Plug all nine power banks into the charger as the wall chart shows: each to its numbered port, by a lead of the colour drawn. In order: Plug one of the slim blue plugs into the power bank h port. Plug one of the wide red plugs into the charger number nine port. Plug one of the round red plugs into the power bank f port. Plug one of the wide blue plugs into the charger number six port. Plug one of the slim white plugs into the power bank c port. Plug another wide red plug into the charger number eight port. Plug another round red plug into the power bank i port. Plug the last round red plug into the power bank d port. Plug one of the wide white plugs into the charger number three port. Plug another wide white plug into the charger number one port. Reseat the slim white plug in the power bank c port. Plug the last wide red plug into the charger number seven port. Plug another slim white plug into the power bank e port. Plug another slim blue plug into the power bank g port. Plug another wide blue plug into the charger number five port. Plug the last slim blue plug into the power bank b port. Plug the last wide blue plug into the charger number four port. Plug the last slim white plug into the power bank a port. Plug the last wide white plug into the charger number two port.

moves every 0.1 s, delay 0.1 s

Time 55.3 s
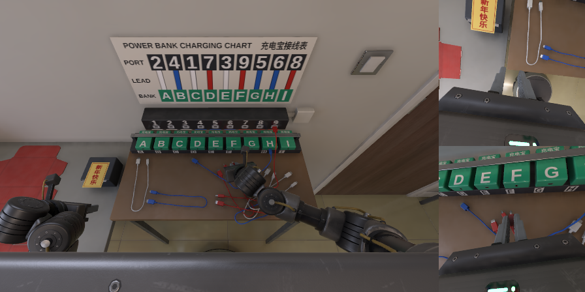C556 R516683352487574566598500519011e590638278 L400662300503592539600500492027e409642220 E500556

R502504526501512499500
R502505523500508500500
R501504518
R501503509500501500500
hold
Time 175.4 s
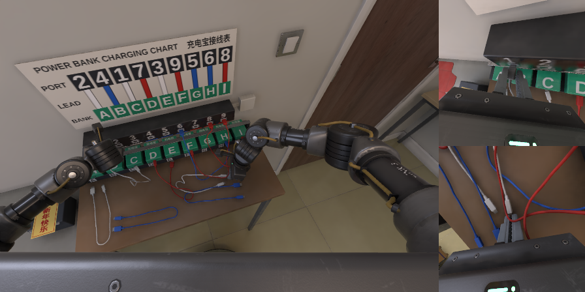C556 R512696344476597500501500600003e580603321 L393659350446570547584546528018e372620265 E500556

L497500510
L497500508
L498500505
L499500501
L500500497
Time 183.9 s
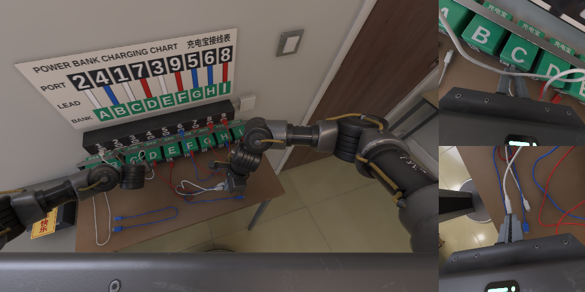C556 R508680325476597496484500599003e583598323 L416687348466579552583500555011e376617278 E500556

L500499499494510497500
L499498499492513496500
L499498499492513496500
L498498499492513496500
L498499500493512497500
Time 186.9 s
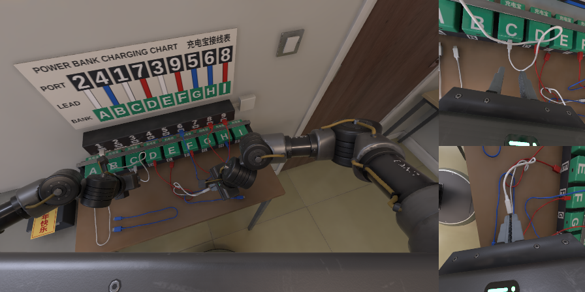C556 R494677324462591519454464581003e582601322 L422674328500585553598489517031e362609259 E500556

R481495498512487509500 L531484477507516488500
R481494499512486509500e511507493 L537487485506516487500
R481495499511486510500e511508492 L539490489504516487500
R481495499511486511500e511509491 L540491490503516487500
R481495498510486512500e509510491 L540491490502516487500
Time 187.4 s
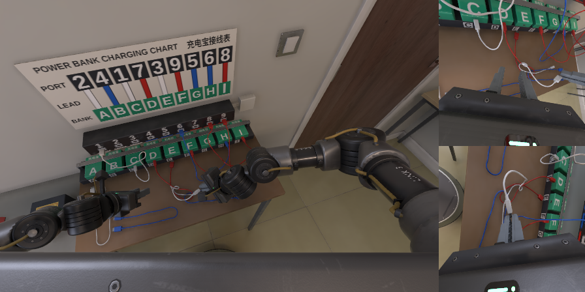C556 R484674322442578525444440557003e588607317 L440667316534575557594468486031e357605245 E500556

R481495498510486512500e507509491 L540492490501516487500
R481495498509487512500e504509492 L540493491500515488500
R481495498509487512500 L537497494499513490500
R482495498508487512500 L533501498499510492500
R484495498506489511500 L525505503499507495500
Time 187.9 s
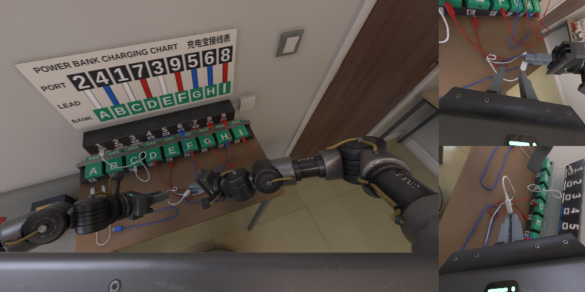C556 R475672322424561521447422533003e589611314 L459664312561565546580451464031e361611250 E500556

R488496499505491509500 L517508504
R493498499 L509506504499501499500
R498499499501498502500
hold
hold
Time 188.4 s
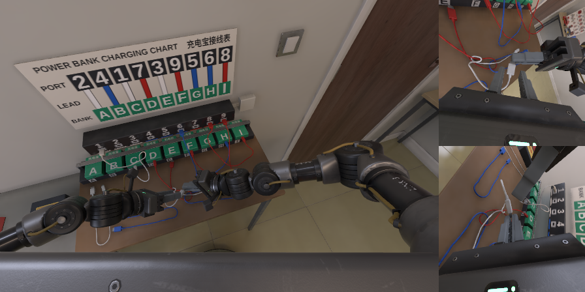C556 R470671321416552516452415523003e588612313 L465666313565563542576448462031e365614252 E500556

R500500500
L501501500
L503502502
L505505503
L507506504501500500500
L507507504
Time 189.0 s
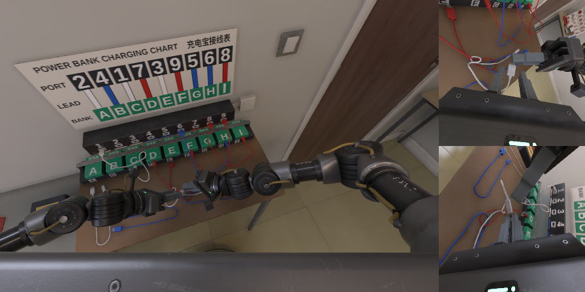C556 R471671321416552516452415524003e589612313 L466667314565563542576448462031e366615253 E500556

L507506503
L505504503
hold
hold
hold
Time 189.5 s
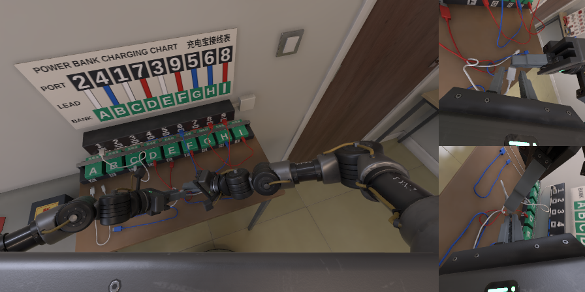C556 R471670321416552516452415524003e588612313 L469670316565563543576448461031e369619253 E500556

L500500499500500500469
hold
hold
hold
hold
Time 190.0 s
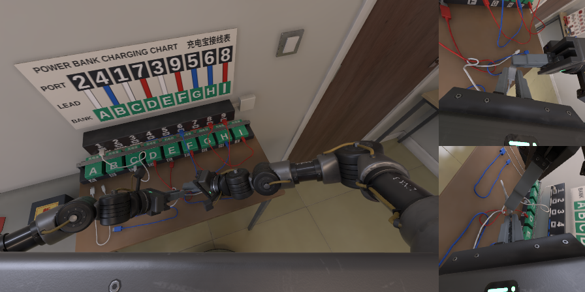C556 R471670321416552516452415524003e589612313 L468670315565563543576448461016e369619253 E500556

hold
hold
hold
R500500500500500500519
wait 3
R503499503 L495498502501499501500
R510497508 L488495505501496504500
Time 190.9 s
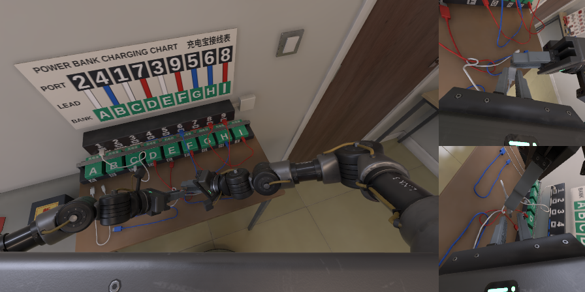C556 R471670321416552516452415524022e589612313 L469670315565563543576448461016e369619253 E500556

R518494514 L480492508502492507500
R525492518499502499500 L473488511502489510500
R528492517498504497500 L468487512503487512500
R528494511496508495500 L465485514502487513500
R525496505494510494500e516487502 L464486515502486513500
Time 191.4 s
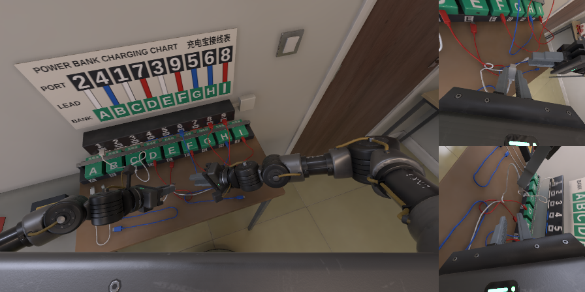C556 R481668328418554518451417527022e598606314 L457665320548570554588461472016e364614252 E500556

R523497501493513493500 L464485518502486512500
R522498500492514492500 L464487523502485511500
R522498499491514492500 L464488529503485509500
R522498499490514492500 L464489534504485508500
R522498499490515493500 L465490536504486508500e498492519
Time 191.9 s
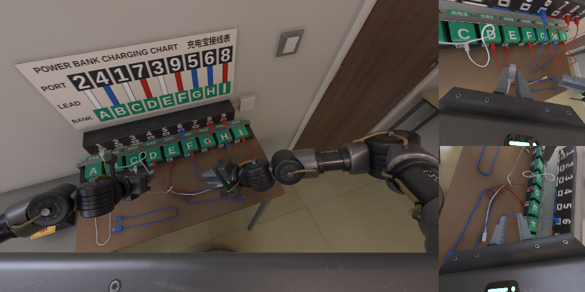C556 R492666329430566527450428548022e603601315 L439658331521574565597478494016e362609257 E500556

R521498499489515494500 L468492537503485508500
R522498499489515495500 L473496535502485508500
R522498499489514496500 L480502532500485508500
R521498498489514496500 L486506528498486508500
R520499498489514497500 L491507524497487507500e547537528
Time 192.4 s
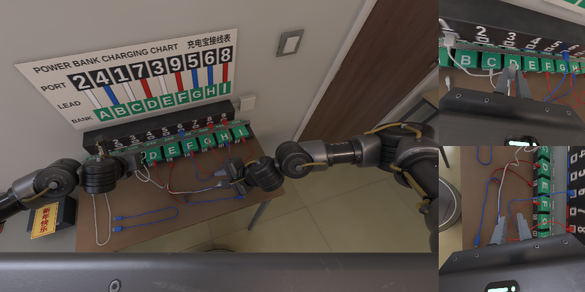C556 R503665328443577529459443571022e606596317 L425656348494572569598491517016e368612271 E500556

R520498498488514497500 L493508520497489507500e556547515
R521498498488515498500 L494508514497491505500
R521498498488515499500e504485505 L497507506
R521498497488515500500
R521498497487515500500
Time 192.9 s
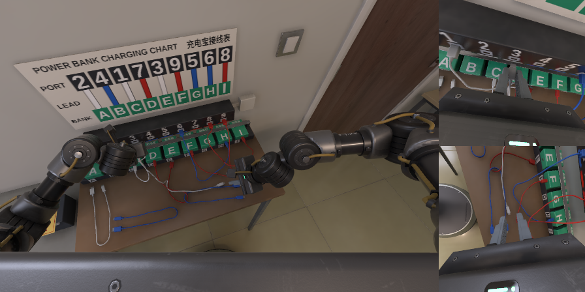C556 R512664327452584527476458588022e607591318 L423659355480574564595499531016e385626274 E500556

R520498498487515501500
R520498499488516502500
R521498499488516502500
R520497498488516503500
R518497498489514504500
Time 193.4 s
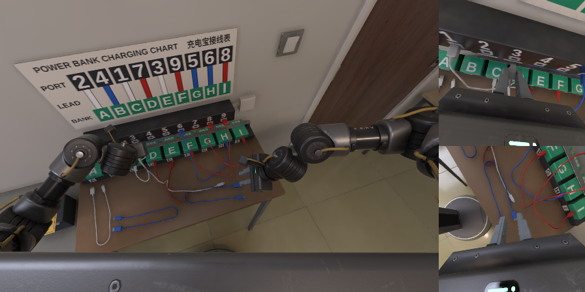C556 R523663326457588520504480598022e615586316 L423659355479574564595500531016e385626275 E500556

R515499498492512504500
R511499499494509502500
R506500500
hold
R500500500500500500500 L499500500
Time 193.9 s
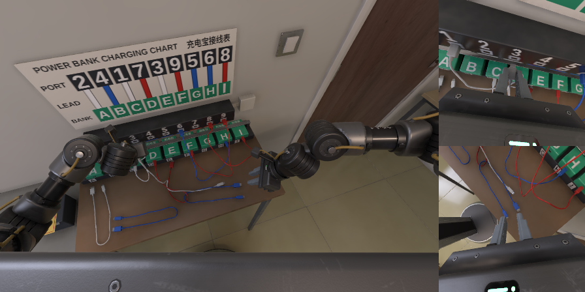C556 R529663326456588517520491598022e620585313 L423659355479574564595500531016e385626275 E500556

hold
hold
hold
hold
hold
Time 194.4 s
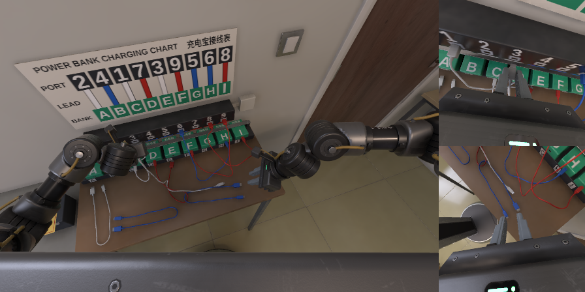C556 R529662326456588517520491598022e620585313 L422659355479574564595500531016e385626275 E500556

hold
L500500501
L499500504
L498500507
L497500508e489486511
L497500507e492489509
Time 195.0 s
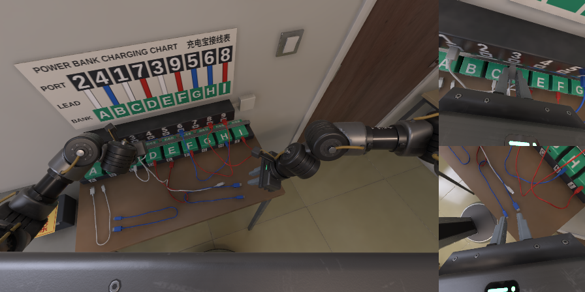C556 R529662326456588517520491598022e620585313 L422659357479574564595500531016e382622277 E500556

L498499506500500500500e494491506
L499500505e495493504
L498500507e494491506
L497500509
L496500510
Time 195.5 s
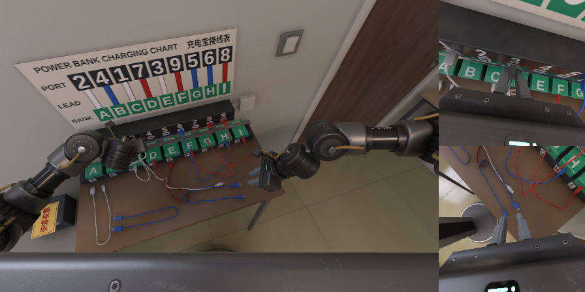C556 R528662326456588517520491598022e620585314 L421659360479574564595500531016e380619280 E500556

L496500509
L497500507
hold
L499500501
L500500497
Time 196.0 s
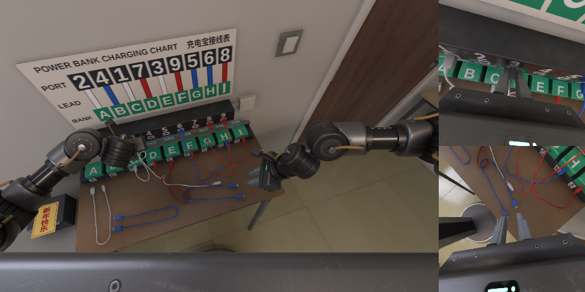C556 R528662326456588517520491598022e620585314 L420659361479574564595500531016e379618282 E500556

L501500496
hold
hold
hold
hold
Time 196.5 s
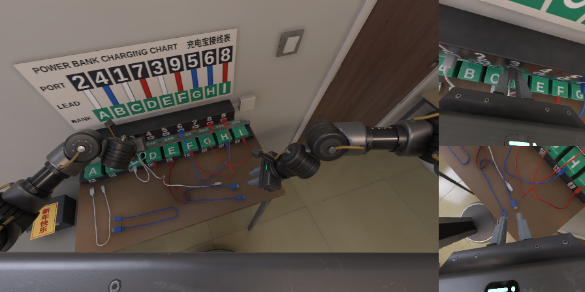C556 R529663326456588517520491598022e620585313 L421659360479574564595500531016e380619279 E500556

R514499500500504501505 L501500497500500500515
R528498500499508502500 L501499496500500500511
R544497501499512504500e542492466 L503495491502500501500
R552496501499515505500e547489458 L508489487504500501500
R559496503499517505500e548487450 L516487482505502501500e516524478
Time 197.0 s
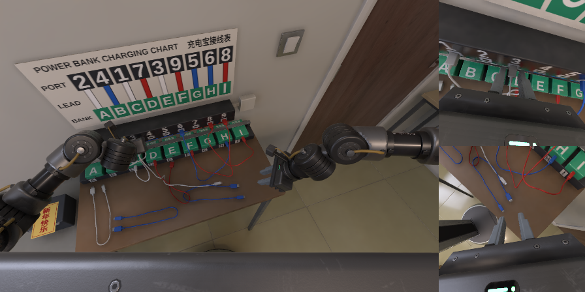C556 R540662327455587521531493595027e629583307 L422658358479572566595500531027e380620279 E500556

R560496503500517505500e545486447 L525487479503504500500e532539468
R559495504500517505500 L538490478500508500500e559551459
R559496503500517505500 L548496478496511498500e589558453
R559496504500518505500 L554502479493513498500e600548458
R558497504501517504500 L554507482491513499500e588529470
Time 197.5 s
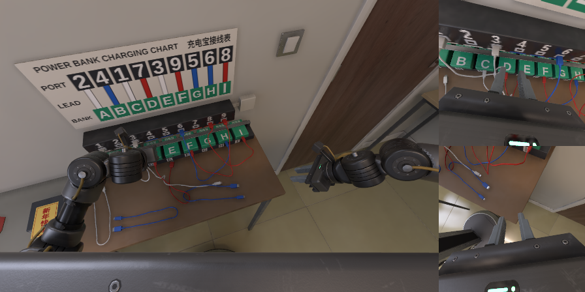C556 R569659329456584534558498582027e650576282 L438654349488573568598498519027e403639263 E500556

R549497504501514504500 L545516488492511500500e541509492
R537498503501511503500 L533527494493508501500e494497512
R519498502 L518534500495505501500e455485532
R505499502500503500500 L509537503496502501500e438473547
R499500501 L504536505496501501500e434460556
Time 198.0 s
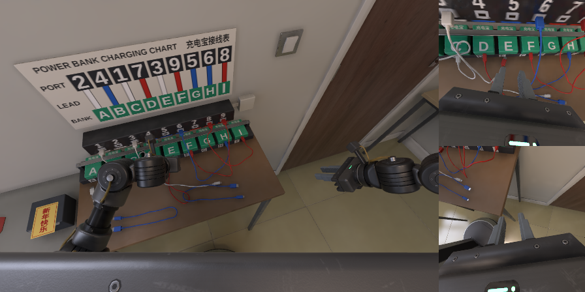C556 R588658330459581543572500569027e657569266 L456665345497580560600500505027e417644261 E500556

L500534506e440452556
L496532507498500500500
L490530508499499499500
L485529512
L481527514501499498500
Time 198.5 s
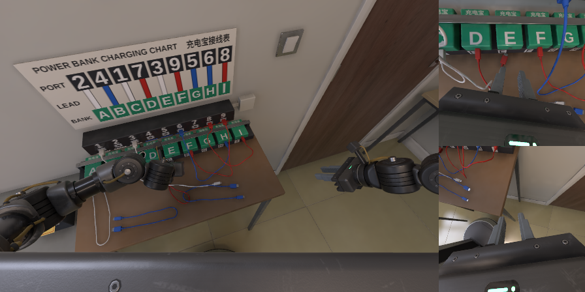C556 R588659330460581543573500569027e657569265 L455680348495582557600502506027e391624286 E500556

L482522514
L486515511
L493507506501500499500
hold
hold
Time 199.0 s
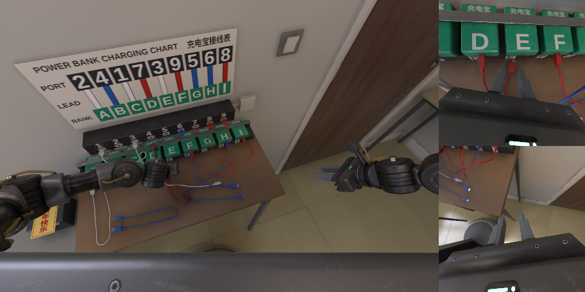C556 R588659330460581543573500569027e657569265 L449688353496581559600500507027e386616291 E500556

L500500500
L500501501500500500497
L500504503500502500500
L501508505500504500500
L500511508500506500500
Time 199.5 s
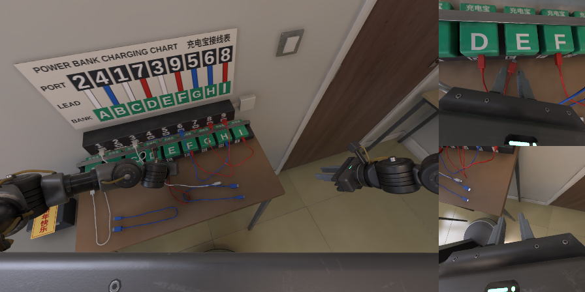C556 R588659330460581543573500569027e657569265 L449689353497581559600500505024e385615291 E500556

L500513510500506500500
L500512509500504500500
L501510506
L500506504500501500500
hold
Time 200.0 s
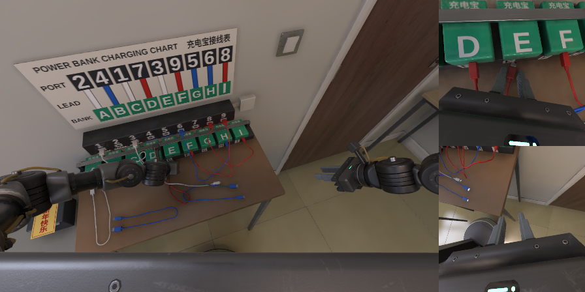C556 R588659330460581543573500569027e657569265 L449695357501581559600500498024e387615293 E500556

L500500500
L500499500500500500476
hold
L500500500
hold
hold
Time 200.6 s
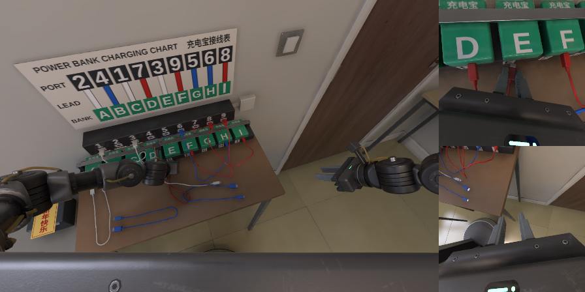C556 R588659330460581543573500569027e657569265 L449695358501581559600500498016e387615294 E500556

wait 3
L502493495501499499500e496496500
L504485490502499497500e491494498
L505475485503498496500e487493495
L506468482504497497500e487494494
L510460483504496499500e493497496
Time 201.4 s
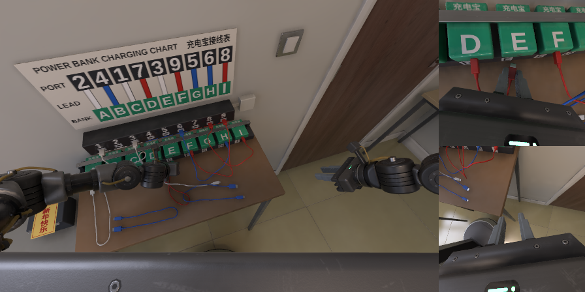C556 R588659330460581543573500569027e657569265 L450690354503580560600497499016e384613293 E500556

L513456485503495501500
L515457490502494502500
L515460492502494503500
L513462495502494504500
L517462498501492504500
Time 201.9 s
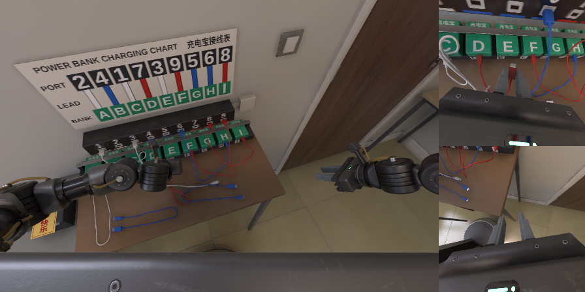C556 R588659330460581543573500569027e657569265 L457668347496576564600498508016e390626282 E500556

L523464502500491503500
L534472511498490500500
L541483520497489498500
L543492527496490496500
L538496529497491496500
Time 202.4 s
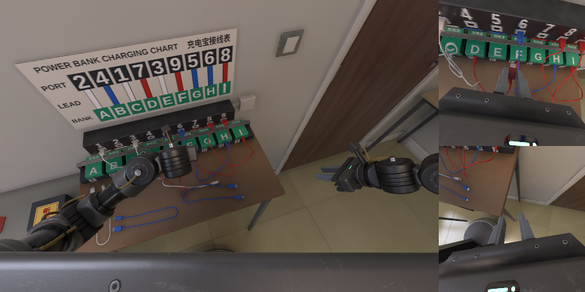C556 R588659330460581543573500569027e657569266 L471655352486578561597499524016e418636285 E500556

L526501529498494498500
L514504530499496499500
L503507531499499500500
L498509531499500501500
L496508527
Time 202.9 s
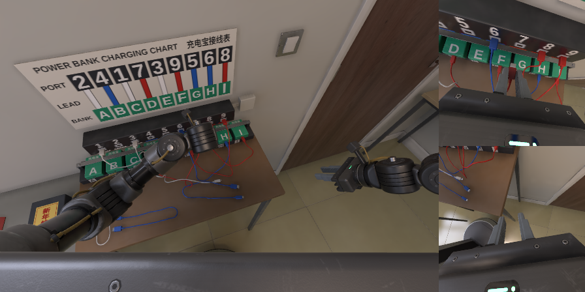C556 R588659330460581543573500569027e657569266 L480656366483580557595498532016e428632294 E500556

L497506521500500501500
L498503512
hold
hold
hold
